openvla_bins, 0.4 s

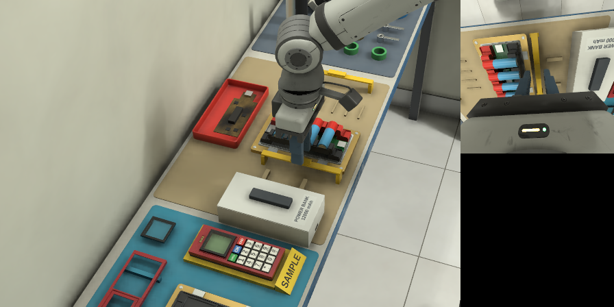R 122 -5 1204, 8 72 69, -40 66 -63, 26. Camera 896, -7 -71 -70

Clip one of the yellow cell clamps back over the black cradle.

128 132 131 128 128 128 60
